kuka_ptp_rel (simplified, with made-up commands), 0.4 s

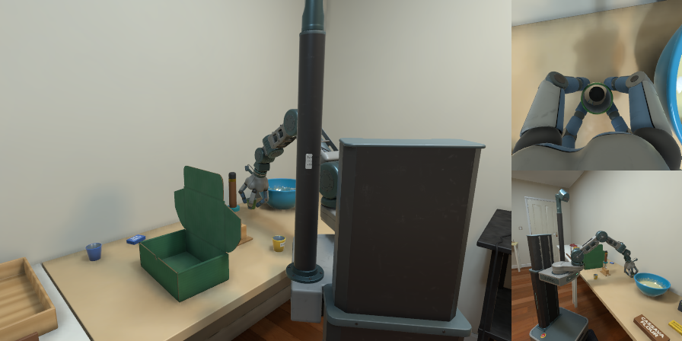R joints -19 -17 44 85 -4 28 130, 638 397 68, 28 27 -92, 3 -96 -28, 41, tips 0 -29 157, 30 0 157, 0 31 156, -30 0 157. Torso joints 576. Base. Camera -740 189 504, 97 13 -20, 13 -99 0

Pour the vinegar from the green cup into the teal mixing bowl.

PTP_REL {A1 -0.18, A2 0.16, A3 4.03, A4 0.13, A5 0.15, A6 -4.16, A7 -0.30}
GRIP(26.5)
SET_thumb({thumb_x 0.0, thumb_y -4.4, thumb_z 1.1})
SET_index({index_x 6.8, index_y 0.0, index_z 2.8})
SET_middle({middle_x 2.0, middle_y 7.2, middle_z 2.9})
SET_ring({ring_x -7.9, ring_y 0.0, ring_z 2.9})
